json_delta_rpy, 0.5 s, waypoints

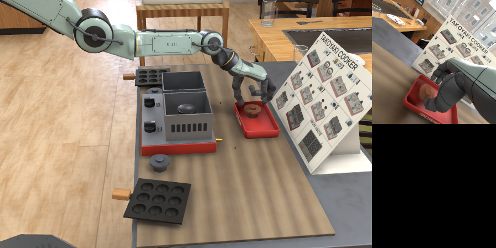R 862 -181 77, 13 -6 -99, 90 -40 14, 57, tips 19 18 148, 31 94 150, 8 94 150, -13 49 79. Camera 95 -1100 719, 41 74 -53, 87 -49 0

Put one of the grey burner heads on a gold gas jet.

{"arm": {"position": {"x": -71.5, "y": 133.2, "z": 100.7}, "rotation": {"roll": 0.9, "pitch": 3.2, "yaw": 12.6}, "grip": 0.58, "thumb": {"thumb_x": 0.0, "thumb_y": -4.9, "thumb_z": 0.0}, "index": {"index_x": -0.8, "index_y": 5.0, "index_z": -0.7}, "middle": {"middle_x": 0.0, "middle_y": 5.6, "middle_z": 0.0}, "ring": {"ring_x": 0.0, "ring_y": 0.1, "ring_z": -0.7}}}
